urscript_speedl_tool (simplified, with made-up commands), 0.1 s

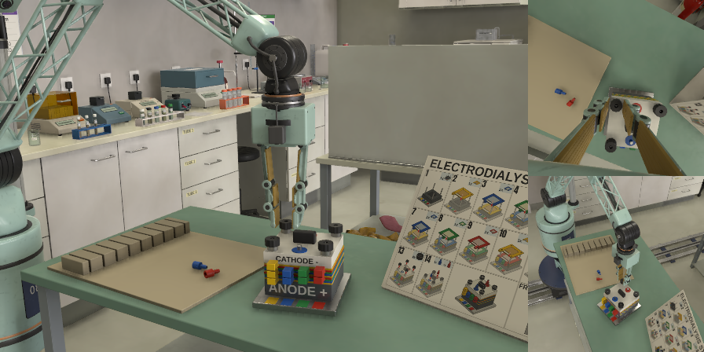R 35 401 1291, 0 100 1, 95 0 -30, 35. Base. Camera 1397, -1 23 97, 100 3 0

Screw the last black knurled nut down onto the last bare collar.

speedl(in_tool([0.000, 0.000, 0.000, 0.01, 0.00, -1.46]), a=5)
rq_move(205)
set_base([0.000, 0.000, 0.00])
